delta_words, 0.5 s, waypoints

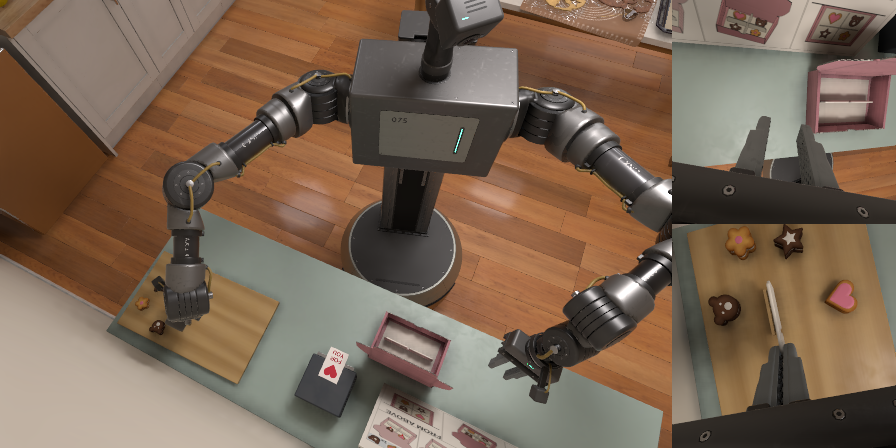R -477 1106 290, -37 91 16, 41 0 91, 2. L 296 997 120, -35 93 -10, -77 -22 60, 28. Base. Camera 1181, -6 90 43, 100 7 0

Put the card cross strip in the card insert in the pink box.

R right 197 up 19 near 9 ccw 25 tipright 5 close 2 L right 1 near 1 B500500500
